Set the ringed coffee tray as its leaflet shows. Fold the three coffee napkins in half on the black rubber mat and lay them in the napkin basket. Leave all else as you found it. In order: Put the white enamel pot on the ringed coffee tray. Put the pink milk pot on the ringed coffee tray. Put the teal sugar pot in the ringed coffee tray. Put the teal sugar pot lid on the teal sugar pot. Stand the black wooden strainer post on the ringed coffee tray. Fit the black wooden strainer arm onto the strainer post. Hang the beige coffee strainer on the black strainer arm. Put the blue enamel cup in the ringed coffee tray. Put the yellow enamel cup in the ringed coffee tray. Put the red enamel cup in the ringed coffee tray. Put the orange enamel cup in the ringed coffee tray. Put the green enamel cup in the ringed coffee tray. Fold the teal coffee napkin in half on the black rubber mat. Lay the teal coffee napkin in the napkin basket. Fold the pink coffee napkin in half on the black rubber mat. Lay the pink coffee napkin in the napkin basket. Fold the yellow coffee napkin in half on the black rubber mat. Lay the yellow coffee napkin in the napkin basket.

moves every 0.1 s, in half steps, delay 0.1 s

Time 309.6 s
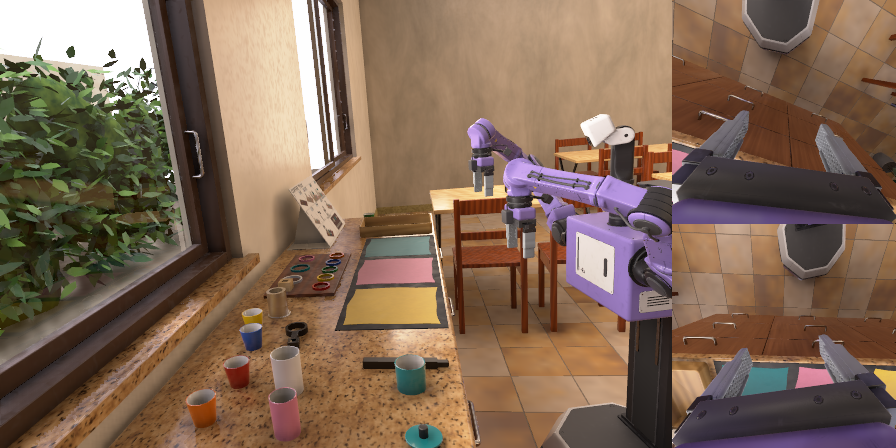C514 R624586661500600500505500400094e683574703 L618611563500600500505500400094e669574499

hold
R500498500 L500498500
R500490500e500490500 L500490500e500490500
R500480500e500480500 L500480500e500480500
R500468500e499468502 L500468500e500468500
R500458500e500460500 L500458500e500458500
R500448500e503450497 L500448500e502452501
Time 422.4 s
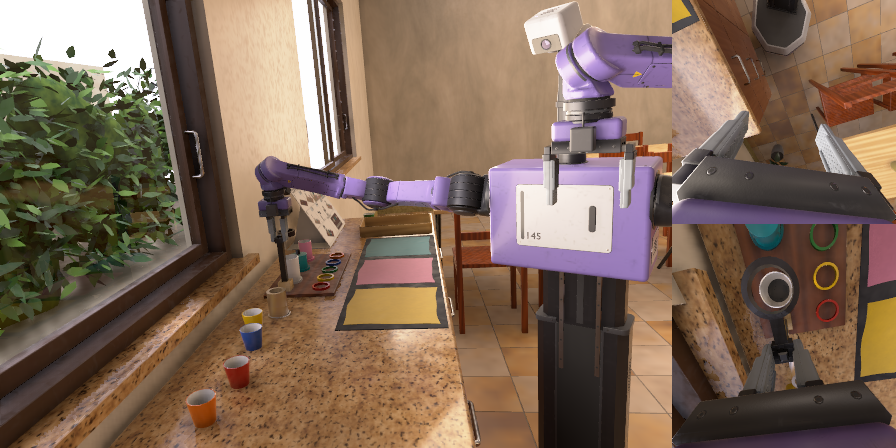C514 R444595602500600502599500483027e524564600 L593549430500600500577500436094e675511423

hold
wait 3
R500506503
R500510503
R500512503
hold
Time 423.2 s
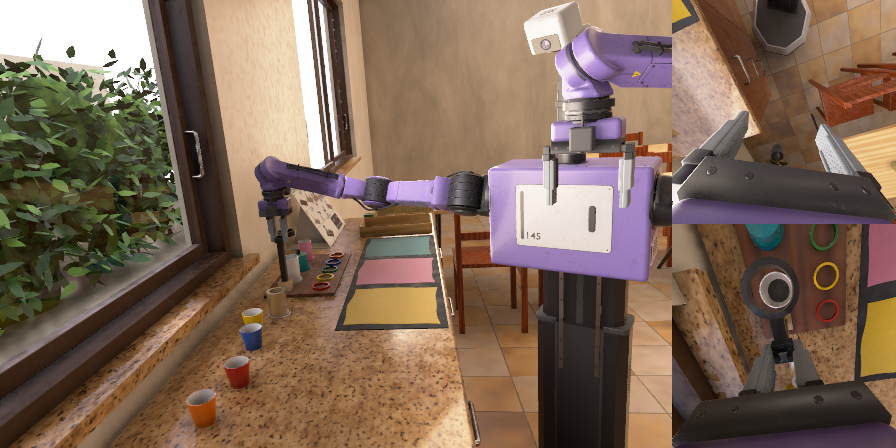C514 R445595602500600502599501483027e525565600 L593549430500600500577500436094e675511423

hold
hold
R497514503
hold
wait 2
R498514506
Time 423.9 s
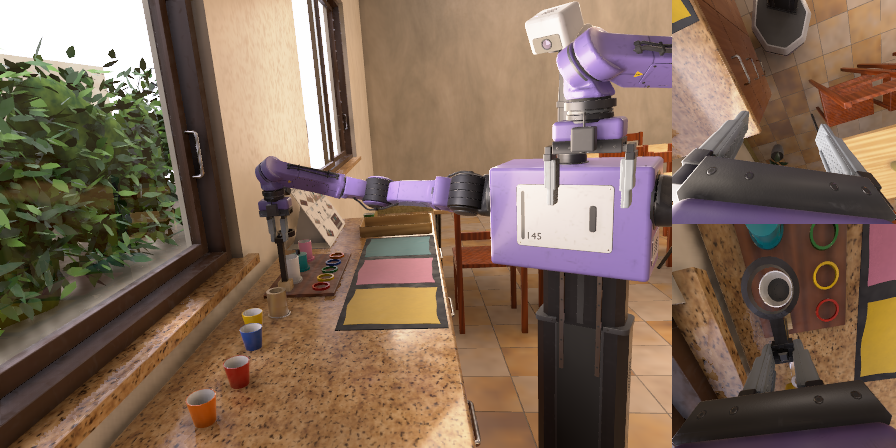C514 R445595602500600502599501483027e525565600 L593549430500600500577500436094e675511423

R498512506
R498508506
R498502506
hold
R499502502501502498533
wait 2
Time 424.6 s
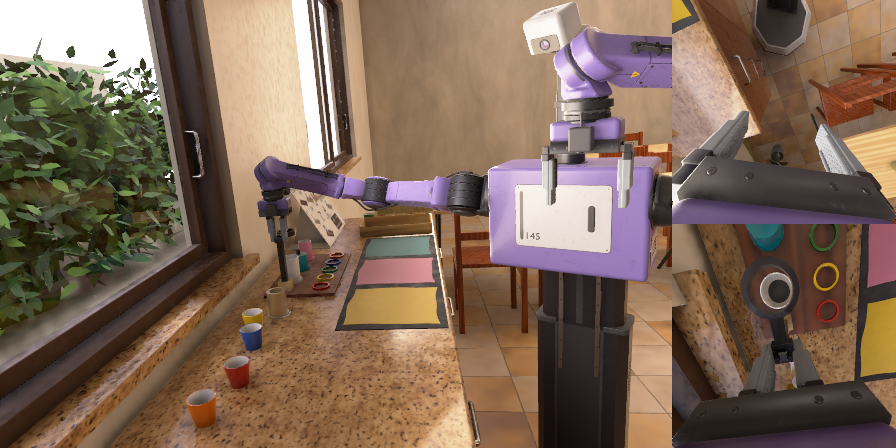C514 R444595603501600503598500483048e524564600 L593549430500600500577500436094e675511423

hold
hold
hold
R500490500
R500476500
R500454497500498500500
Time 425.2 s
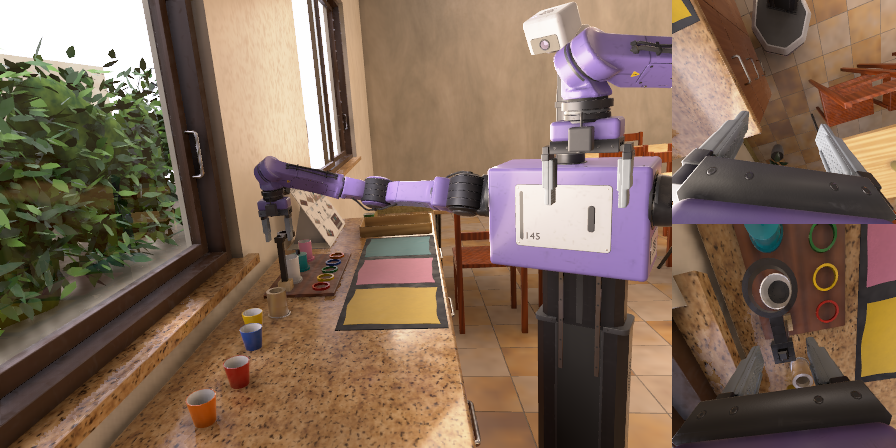C514 R444593603501600503598500482060e524564599 L593549430500600500577500436094e675511423

R501436493500494500500
R501436480502484501500
R500448463502472501500
R499470455504464501500
R498486451503460500500
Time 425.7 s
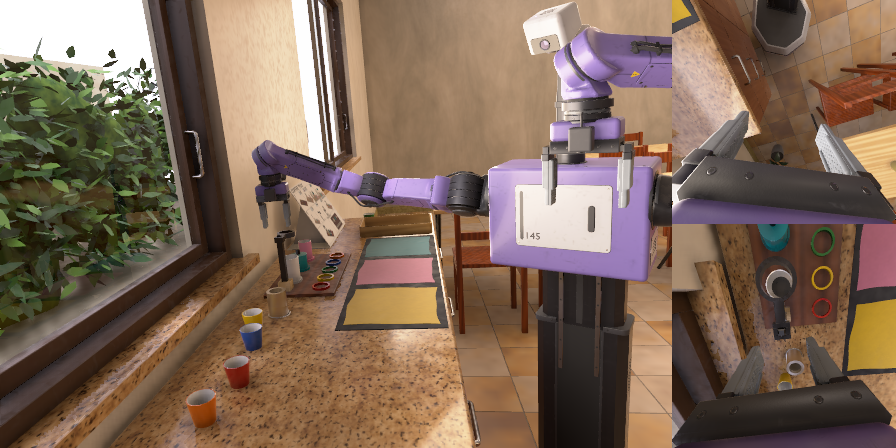C514 R444581597499600504600501497060e521561596 L593549430500600500577500436094e675511423

R498498451503460500500
R499502449503460500520
R500502450504460501500
R500502450503460503500
R499502449502460501500
